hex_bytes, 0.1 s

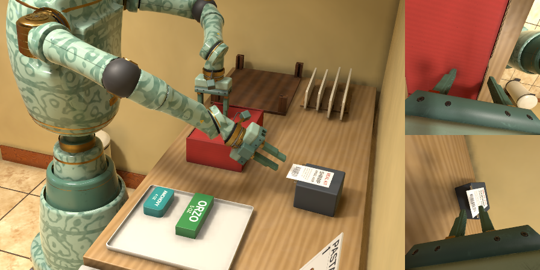R 218 730 1164, 86 49 -15, 45 -87 -20, 28. L 48 738 1473, 2 100 -1, -94 2 33, 72. Base. Camera 832, 1 49 87, 100 -2 0

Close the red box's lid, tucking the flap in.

801800807800800800BE980080080080080080058C800800800
